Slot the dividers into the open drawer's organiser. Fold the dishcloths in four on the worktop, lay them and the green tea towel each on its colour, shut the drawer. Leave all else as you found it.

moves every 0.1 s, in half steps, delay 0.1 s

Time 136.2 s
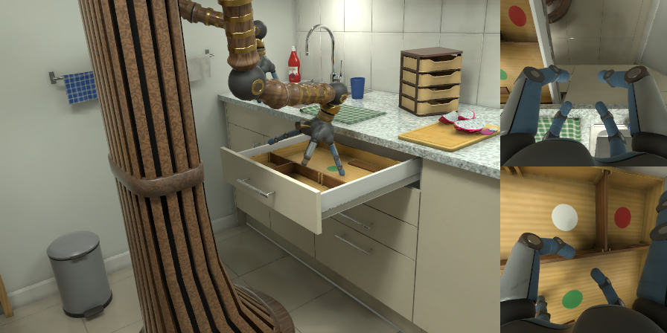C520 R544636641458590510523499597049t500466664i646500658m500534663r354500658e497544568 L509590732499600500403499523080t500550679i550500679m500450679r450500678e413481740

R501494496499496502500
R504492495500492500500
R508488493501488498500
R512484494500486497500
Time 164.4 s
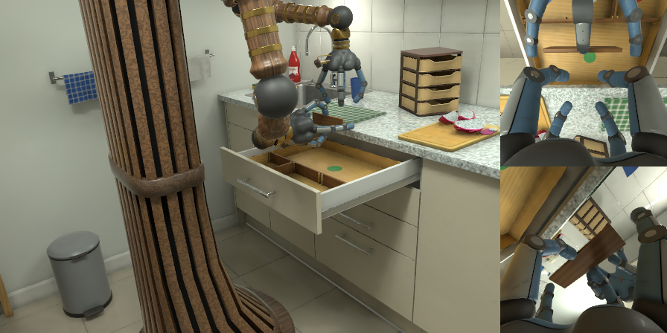C520 R566598641585500553500400500040t500469663i616500677m500529663r384500676e513546514 L581581650501600500403501524080t500550679i550500679m500450679r450500678e498492711

L496498499
hold
hold
L497500498
L495502496
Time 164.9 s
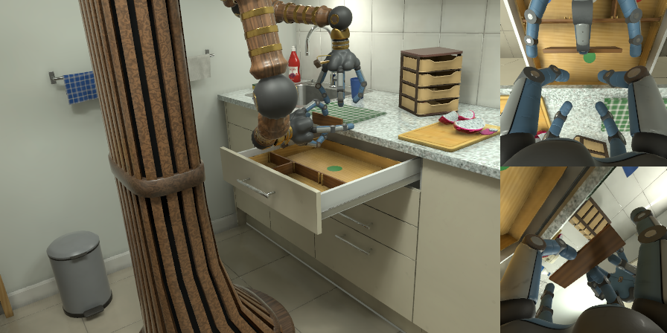C520 R566598641585500553500400500040t500469663i616500677m500529663r384500676e513546514 L581581650501600500403501523080t500550679i550500679m500450679r450500678e498492711

L490504493
L484504491
L481506489
L479508487502498501500
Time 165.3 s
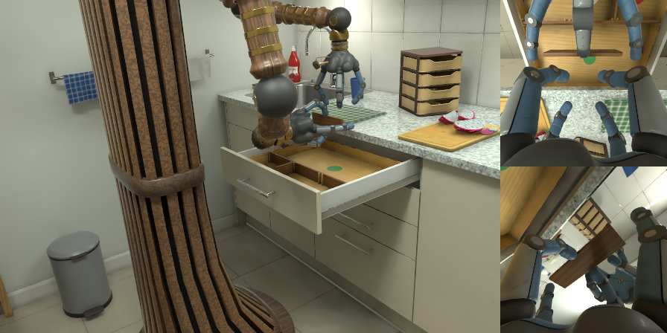C520 R566598641585500553500400500040t500469663i616500677m500529663r384500676e513546514 L579582649501600500403501523080t500550679i550500679m500450679r450500678e497493711

L478508486
L479508485e497504500
L476508485e496502502
L476506485499500502500
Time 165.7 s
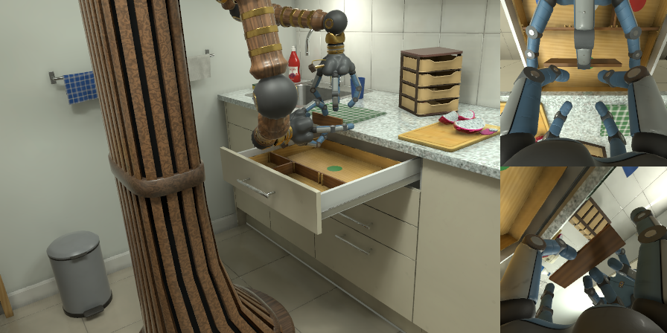C520 R566598641585500553500400500040t500469663i616500677m500529663r384500676e513546514 L575584647500600501403500523080t500550679i550500679m500450679r450500678e496495711

L476506485
L475506484
L475506484
L479506487t500497500i497500500m500503500r502500500
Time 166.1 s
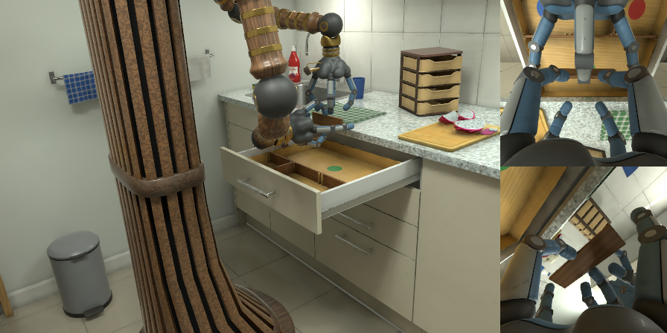C520 R566598641585500553500400500040t500469663i616500677m500529663r384500676e513546514 L570586643500600500403500523080t500550679i550500679m500450679r450500678e494497711

L483510490t500494500i495500500m500505500r507500500
L486514492m500505500r505500500
L489518495t500494500i495500500m500505500r504500500
L492522494i495500500m500505500r504500500
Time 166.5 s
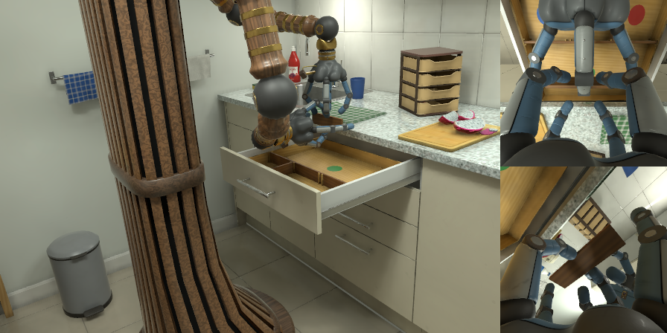C520 R566598641585500553500400500040t500469663i616500677m500529663r384500676e513546514 L566589641499600500403499523069t500544679i546500679m500455679r455500678e492500711

L494522495t500499500i499500500m500502500r501500500
L495518496t500494498i493500498m500508498r508500498
L496512499t500499500i498500500m500501500r502500500
L496508499t500501500
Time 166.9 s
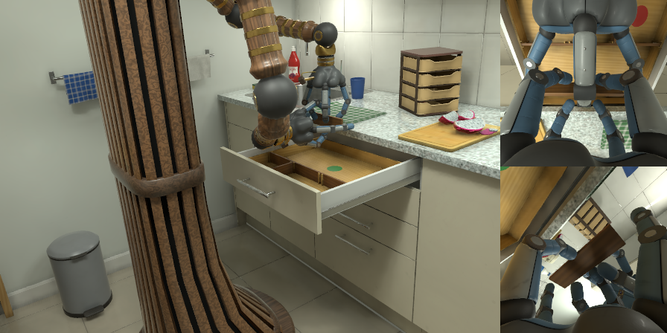C520 R566598641585500553500400500040t500469663i616500677m500529663r384500676e513546514 L565594640499600500403499523058t500539678i540500678m500461678r460500678e491502709

hold
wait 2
Lt500498500i498500500m500503500r501500500
Lt500492500i492500500m500508500r507500500
Lt500489500i488500500m500512500r511500500
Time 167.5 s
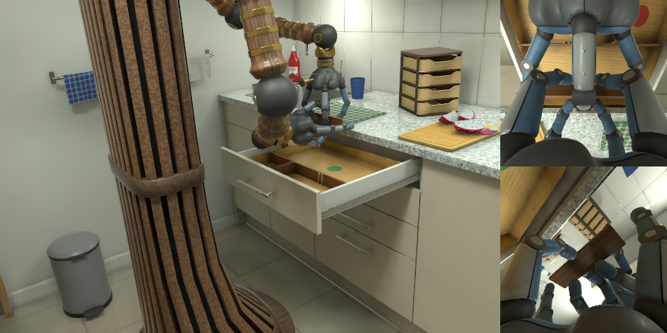C520 R566598641585500553500400500040t500469663i616500677m500529663r384500676e513546514 L565594641499600500403499523061t500541679i540500679m500460679r460500678e491502709

Lt500488500i488500500m500512500r511500500
Lt500495500i495500500m500506500r510500500
Lt500495500i495500500m500505500r504500500
Lt500499500i499500500m500502500r500500499
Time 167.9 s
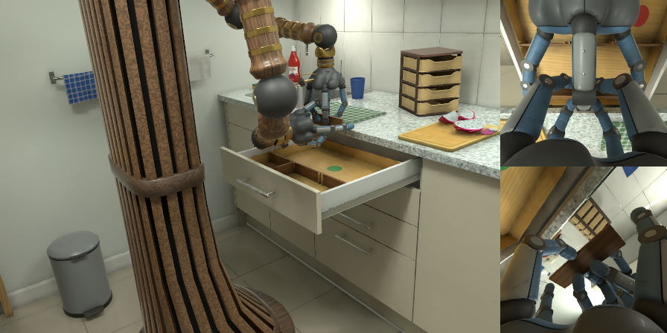C520 R566598641585500553500400500040t500469663i616500677m500529663r384500676e513546514 L565594641499600500403499523036t500528679i528500679m500473679r473500679e491502709

Lt500495498i492500497m500508497r505500497
Lt500498500i497500500m500503500r502500501
Lt500496500i496500500m500504500
Lt500497501i497500501m500503501r502500501
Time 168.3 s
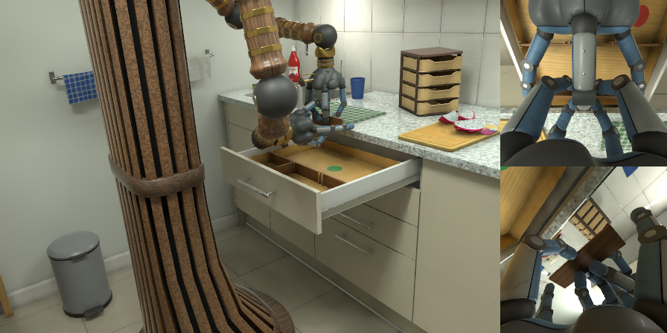C520 R566598641585500553500400500040t500469663i616500677m500529663r384500676e513546514 L565594641499600500403499523027t500524678i523500678m500478678r475500678e491502709

Lt500496500i496500500m500505500r505500500
Lt500496500i495500500m500505500r505500500
Lt500496500i495500500m500505500r505500500
Lt500496500i495500500m500501500r505500500
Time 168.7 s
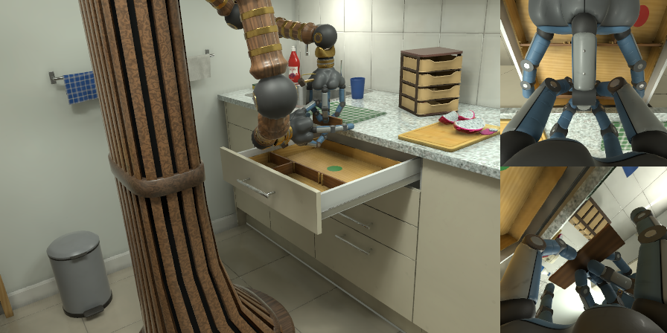C520 R566598641585500553500400500040t500469663i616500677m500529663r384500676e513546514 L565594641499600500403499523019t500520679i520500679m500481679r479500679e491502709

Lt500496500i495500500r506500500
Lt500499500i498500499m501503499r502500499
Lt500495497i491499495m501513494r509501495
Lt500489493i483499489m501521488r518501489
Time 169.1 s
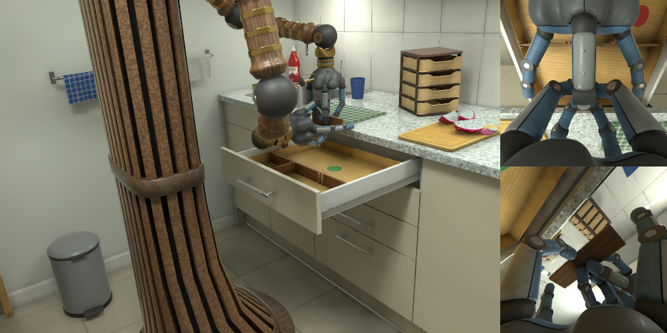C520 R566598641585500553500400500040t500469663i616500677m500529663r384500676e513546514 L565594641499600500403499523015t500516679i516501680m499482680r482499680e491502709

Lt500485490i477499485m501525484r523501485
Lt500486491i479497487m503522486r520503487
Lt500487492i481496488
Li482495488r519505488
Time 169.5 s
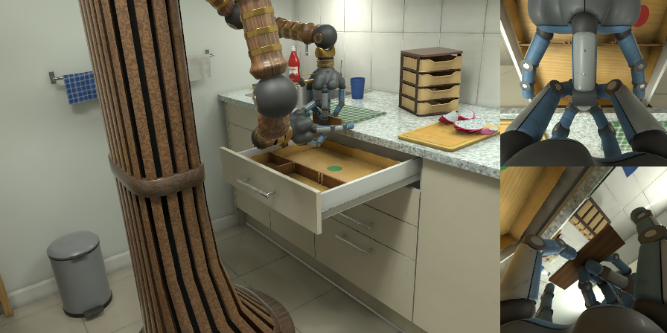C520 R566598641585500553500400500040t500470663i616500677m500529663r384500676e513546514 L565595641499600500403499523008t500514677i512503677m498486678r486497677e491502709

Li482495489m504521487
Li482494489
hold
Lr519506489
Rt500503498m501494497
Rt500501499m500498499 Li482493488m505521487r519507488
Rt500499500m500501500
Rt500498500m500501500
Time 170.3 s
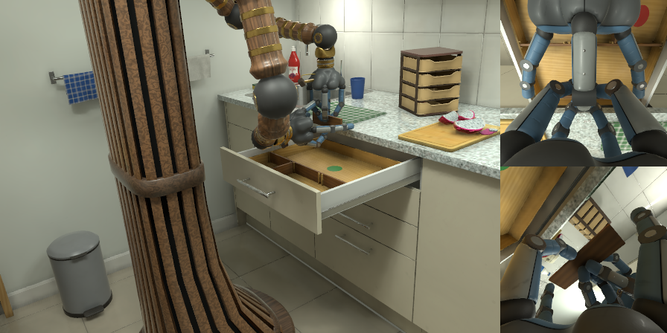C520 R566598641585500553500400500041t500469663i616500677m500530663r384500676e513546514 L565595641499600500403499523008t500514677i512502677m498486678r486498677e491502709

Rt500498500m500501500 Li482492489r519508488
Rt500497501m500502500
Rt500496504i507500497m500506504r493500497
Rt500493509i516500491m500511511r482500490 Li482491489m506521487r519509488
Rt500495507i517500490m500508509r480500488
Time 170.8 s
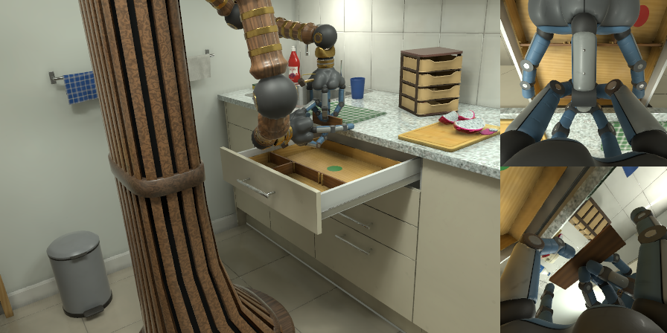C520 R566598641585500553500400500048t500465664i617500676m500533664r383500676e513546514 L565594641499600500403499523008t500514677i512502677m498486678r486498677e491502709

Rt500496505i516500490m500504504r481500488
Rt500499501i512500492r487500491 Li482490489m507521487r519510488
Rt500499501i510500493r492500494
Rt500501499i508500494m500499500r497500497
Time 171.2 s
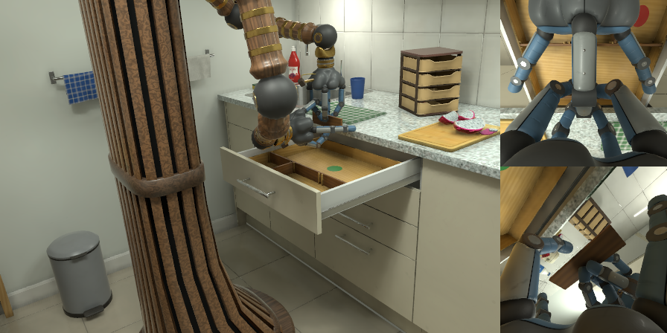C520 R566598641585500553500400500062t500460672i639500663m500541672r357500660e513546514 L565594641499600500403499523008t500514677i512502677m498486678r486498677e491502709

Rr497500497 Li482489488r519511488
Rt500499500i502500498
Rr496500496
Ri501500499 Lm508521487r519512488
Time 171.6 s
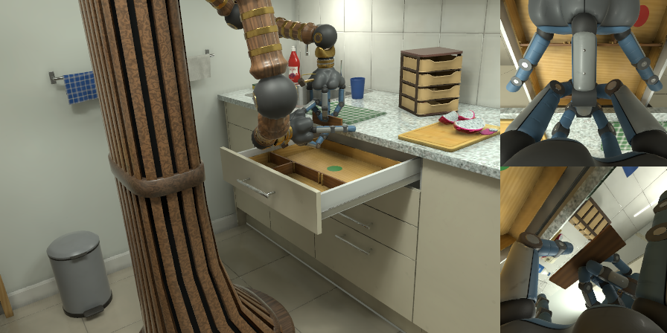C520 R566598641585500553500400500061t500460672i645500658m500541672r357500661e513546514 L565594641499600500403499523008t500514677i512502677m498486678r486498677e491502709

R494498495i503500497 L502498501
R488498493r497500497 L506498502
R483500490 L511498505t499487492i482488489r519513488e510492500
R479500485 L513500509e510490500
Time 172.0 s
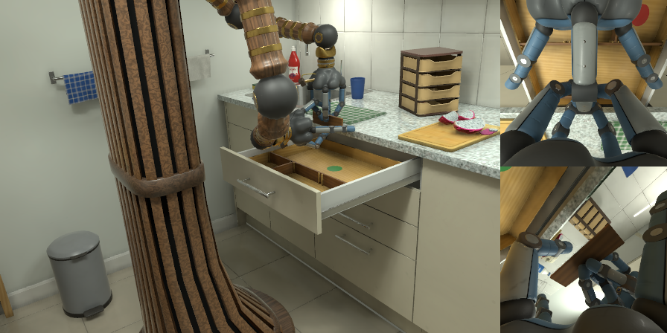C520 R565598641585500553500400500062t500459672i644500660m500540672r357500661e513546514 L566594641499600500403499523008t500514677i512502677m498486678r486498677e491502709

R477498483i504500496r497500497 L515498511
R476498485 L516498509t499487492i482487488m509521487
R476500485 L515498511
R476498485r497500497 L513498509
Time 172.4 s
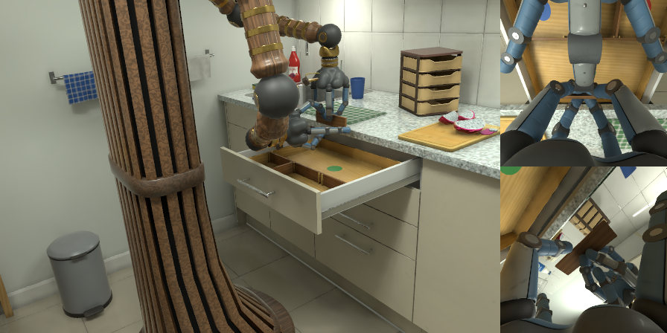C520 R560598638585500553500400500062t500459672i643500660m500540672r359500662e514545512 L570595643499600500403499522008t500514677i512502677m498486678r485498677e493500709

R481498489 L511498508
R486498492r497500497 L508498506
Rr497500497 L503498502
Rr497500497
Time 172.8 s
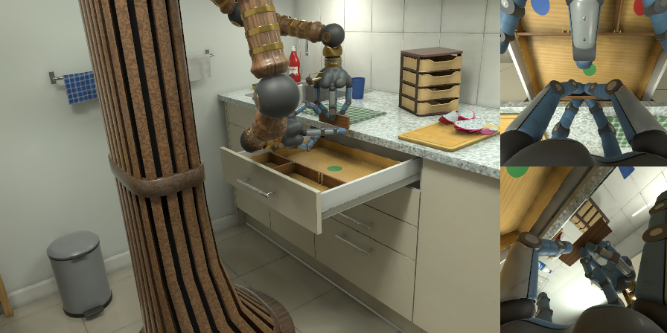C520 R557598635585500553500400500062t500459672i643500660m500540672r360500663e514545510 L573595645499600500403499523008t500514677i512502677m498486678r485498677e494500708

Rr497500497 Li482486488m510521486
hold
R497500498r495500496
R499502494r494500495
R503504490r494500495
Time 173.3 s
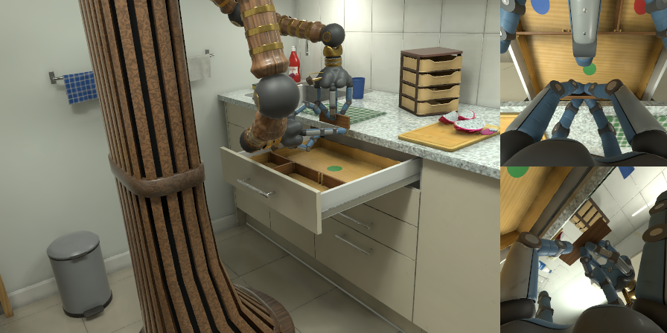C520 R556598635585500553500400500062t500459672i643500660m500540672r363500665e514545510 L573595645499600500403499523008t500514677i512502677m498486678r486498677e494500708

R504510481r495500496
R508516472r495500496 Lt499486492m511521487
R517518460r495500496
R524516451
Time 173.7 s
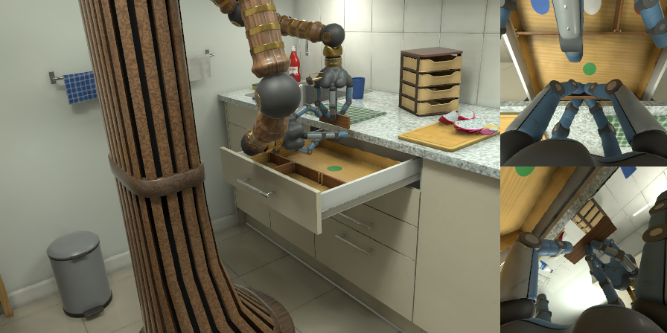C520 R558601631585500553500400500062t500459672i643500660m500540672r357500660e515544508 L573595645499600500403499523008t500514677i512502677m498486678r486498677e494500708

R531508441495500506500
R540498432489500515500
R546492427489500519500
R549490427487500521500e533456418 Lt499486491m512521486
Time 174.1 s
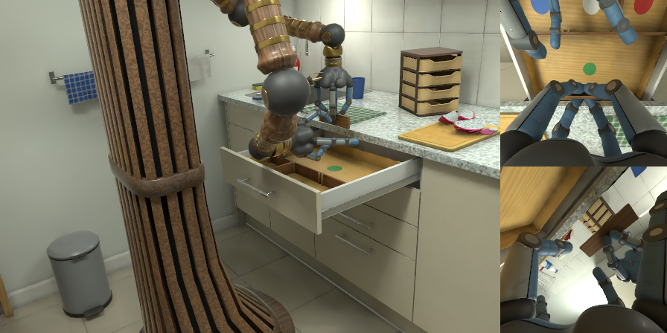C520 R565603619585507552506400504062t500459672i643500660m500540672r354500658e519539497 L573595645499600500403499523008t500514677i512502677m498486678r486498677e494500708

R546490430486500522500e532454422
R543490435486500522500e528452428
R538490441485500524500e523452435
R536490444482500524500e524450443
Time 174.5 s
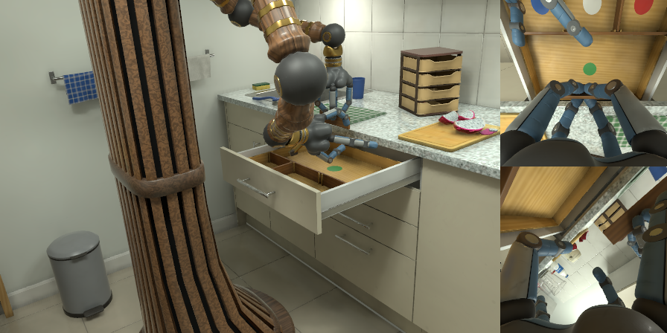C520 R576602601581529551525404515062t500459672i643500660m500540672r354500658e527526475 L573595645499600500403499523008t500514677i512502677m498486678r486498677e494500708

R535490446481500526500e531450448
R532492446483500527500e539448454
R532492449483500527500e548444461
R534490450482502529500 Lt499486491m513521486r518514488
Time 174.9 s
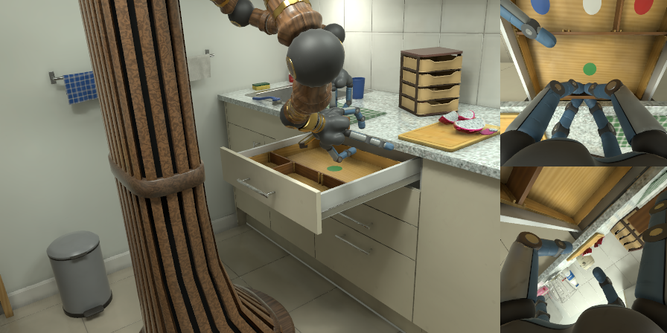C520 R583601590574548546541413526062t500459672i643500660m500540672r354500658e532517466 L573595645499600500403499523008t500514677i512502677m498486678r486498677e494500708

R531492451482502529500e538448471 L496498499500498500500t499486491
R530494452483500527500e523456472 L494500498500496500500t499486491
R530492452483500527500e527456477 L492500497501492498500t499486491
R529492454482500529500e541454485 L489500495500488497500t499486491
